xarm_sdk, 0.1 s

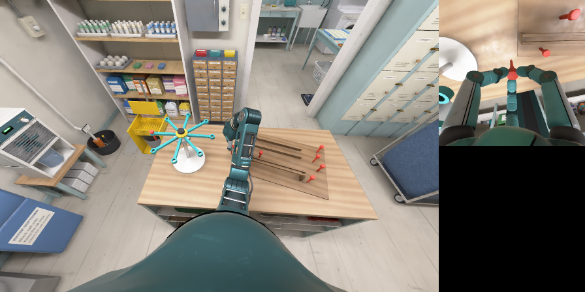R 565 -34 983, 1 -1 -100, -74 -67 0, 17, tips 0 -16 152, 16 9 152, -14 8 152. Base. Head 3 52. Camera 105 4 1561, 62 4 -79, 6 -100 0
arm.set_servo_cartesian([564.6, -33.6, 982.9, -179.9, -0.5, -47.9])
arm.set_gripper_position(97)
arm.move_thumb(0.0, -16.0, 151.5)
arm.move_index(15.8, 9.1, 151.9)
arm.move_middle(-13.9, 8.0, 151.9)
base.move(0.0, 0.0, 0.0)
head.move(3.4, 51.8)

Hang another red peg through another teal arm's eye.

arm.set_servo_cartesian([582.8, 3.1, 1036.4, -180.0, 0.2, -42.6])
arm.set_gripper_position(13)
arm.move_thumb(0.0, -11.4, 149.4)
arm.move_index(8.8, 5.7, 148.6)
arm.move_middle(-6.9, 3.6, 148.2)
base.move(-0.1, 0.0, 0.0)
head.move(3.3, 51.8)
